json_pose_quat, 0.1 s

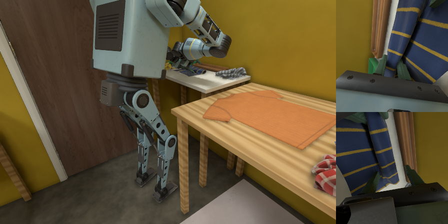R 461 -55 843, 71 -18 -68, 65 -19 74, 70. L 505 62 828, 79 -21 -58, -55 16 -82, 28. Base. Camera -597 -796 1127, 63 63 -44, 69 -73 -6
{"right": {"position": [0.461, -0.055, 0.843], "rotation": [0.315, 0.731, 0.551, 0.250], "gripper": 0.070}, "left": {"position": [0.505, 0.062, 0.828], "rotation": [0.282, -0.537, 0.707, -0.363], "gripper": 0.028}, "base": [0.000, 0.000, 0.000]}

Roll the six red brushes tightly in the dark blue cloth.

{"right": {"position": [0.460, -0.055, 0.844], "rotation": [0.281, 0.742, 0.565, 0.225]}, "left": {"gripper": 0.027}}
